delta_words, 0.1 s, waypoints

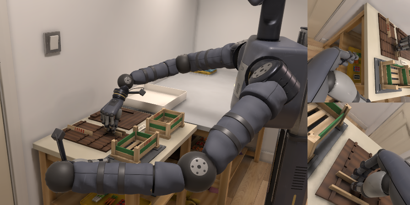R -153 576 1229, -3 100 -6, -48 -7 -87, 1, tips 15 38 126, 24 54 126, 7 54 127, -10 40 66, -22 39 59. L -163 498 812, 59 26 77, 77 -49 -42, 96, tips 15 12 123, 21 -106 124, 4 -106 125, -13 -107 122, -28 -104 102. Camera 609, 1 34 94, 100 -4 0

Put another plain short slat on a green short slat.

R right 10 up 40 near 40 tipaway 1 close 1t501510496i499497498m499496497r500500497l501500497 L left 1 near 1 tipaway 0
